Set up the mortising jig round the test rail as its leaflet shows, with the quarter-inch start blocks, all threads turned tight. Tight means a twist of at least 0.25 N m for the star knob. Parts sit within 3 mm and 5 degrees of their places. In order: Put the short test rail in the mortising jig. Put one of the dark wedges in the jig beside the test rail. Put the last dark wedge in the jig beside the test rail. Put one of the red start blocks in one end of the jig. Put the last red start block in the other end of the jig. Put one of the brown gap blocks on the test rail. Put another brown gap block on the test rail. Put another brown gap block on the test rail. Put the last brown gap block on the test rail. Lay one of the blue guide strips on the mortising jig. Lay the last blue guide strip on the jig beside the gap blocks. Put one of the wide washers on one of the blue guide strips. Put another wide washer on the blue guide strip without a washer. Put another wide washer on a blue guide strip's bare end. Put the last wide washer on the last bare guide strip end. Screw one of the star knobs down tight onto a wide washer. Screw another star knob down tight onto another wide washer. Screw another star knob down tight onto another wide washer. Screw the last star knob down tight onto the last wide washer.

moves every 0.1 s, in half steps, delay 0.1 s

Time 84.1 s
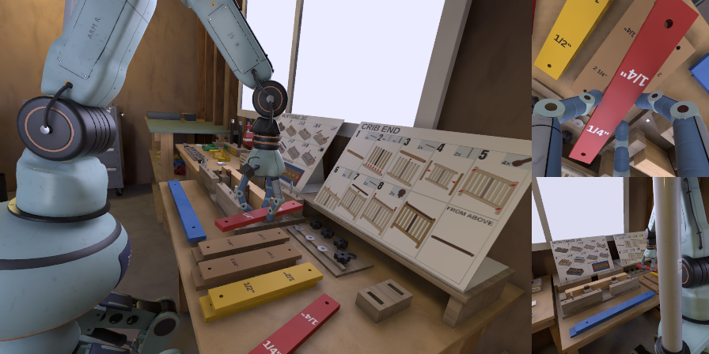C517 R503559388501600500439501579042t500467647i523516646m477516646e441435384

R469472597502504500500
R467474601502504500500
R467478601
R467484603502504502500m502493498
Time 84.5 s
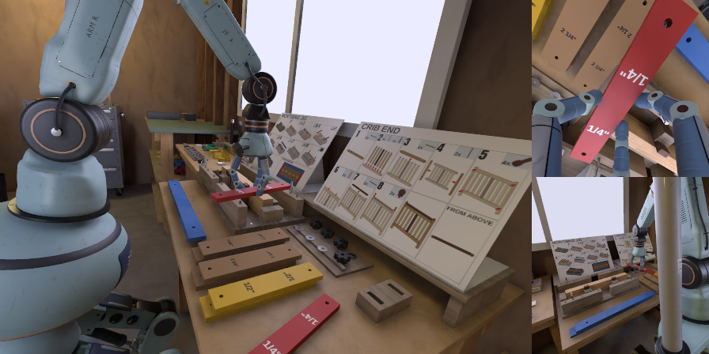C517 R497554407501600500441501581042t500467647i523515646m477516646e436433386

R469492603
R469496605502504502500
R467498605502504500500
R467502601502504500500
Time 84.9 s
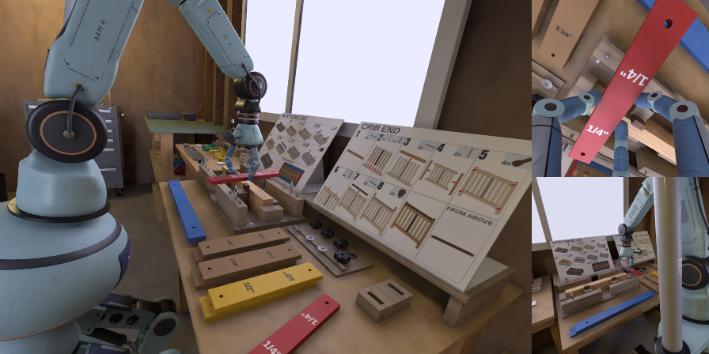C517 R490552430501600500444501583042t500467647i523515646m477515646e436434390

R467500601502504502500i499494499
R467500603502504502500
R467500607502504500500
R469502603502504500500
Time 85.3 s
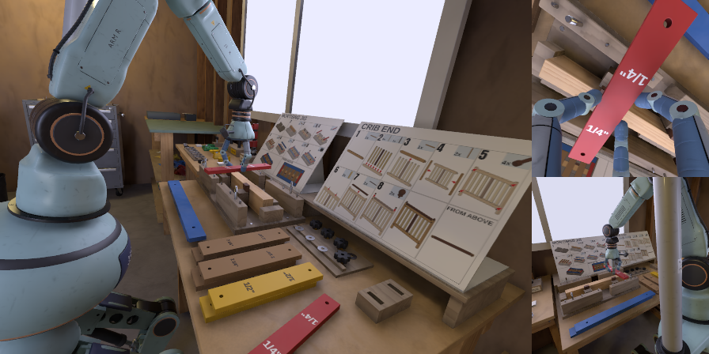C517 R482552452500600500446500584042t500467647i523515646m477515646e438437399

R469502601502504502500
R467500603502504502500
R467500603502504500500i499495499m501494499
R467502601502504500500
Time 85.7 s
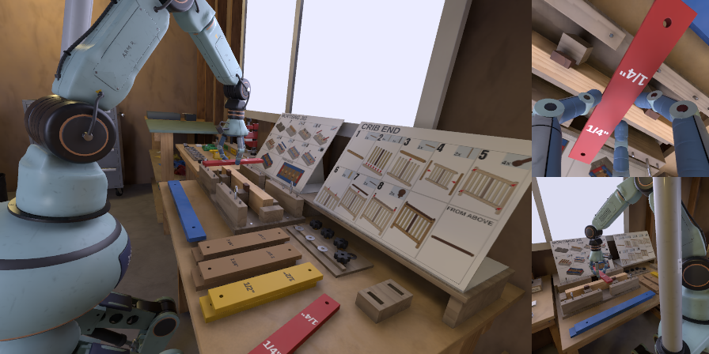C517 R475551475500600500449500586042t500466647i523514646m477515646e440443411

R467502601502504500500
R467500601502504500500
R467500603
R467500603502504500500
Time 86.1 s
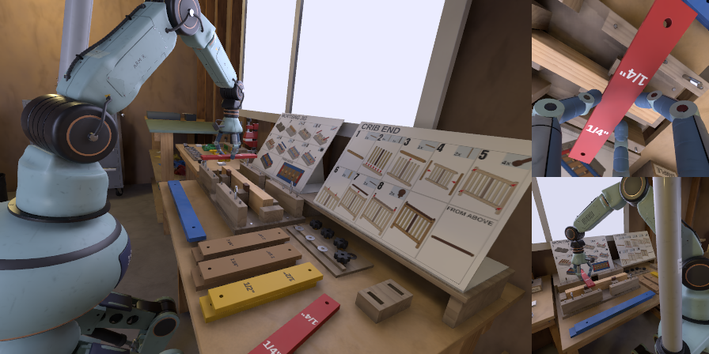C517 R468551498500600500452500588042t500467647i523515646m477515646e440451425

R467504603502504500500
R471520591502504500500
R476538577i500494499
R483550550
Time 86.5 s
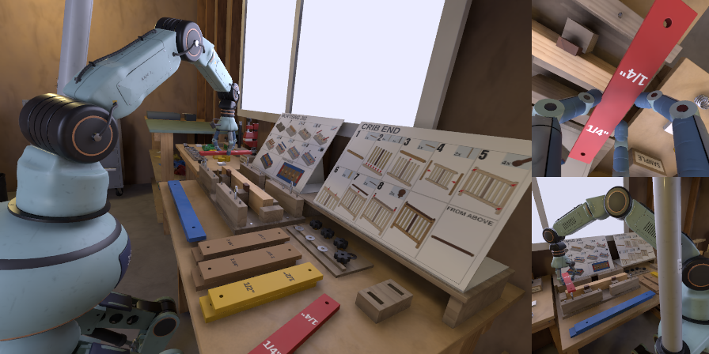C517 R461553520500600500454500589042t500466647i523515646m477515646e438464440

R493550520
R500530504
hold
hold
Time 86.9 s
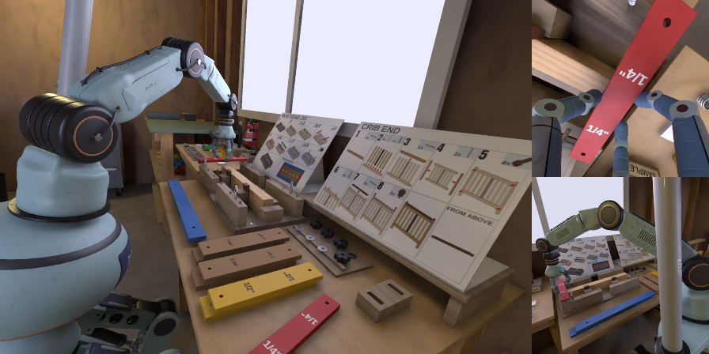C517 R459563527500600500455500589043t500466647i523514646m477515646e437473447

hold
R500504500498502500500
R500508502
R500512502498502500500
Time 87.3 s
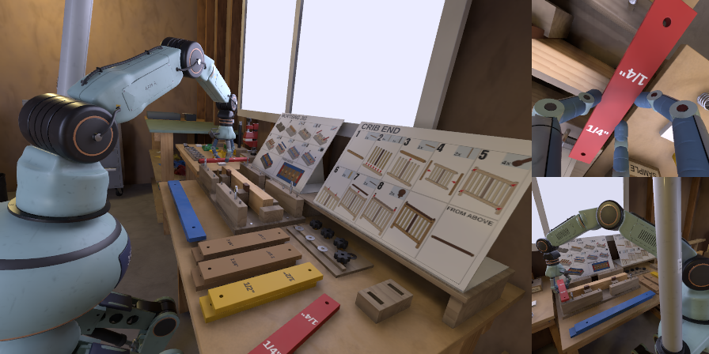C517 R459563527500600500455500589043t500466647i523514646m477515646e437473447

R500514500
R500516500
R500514500
R500508500
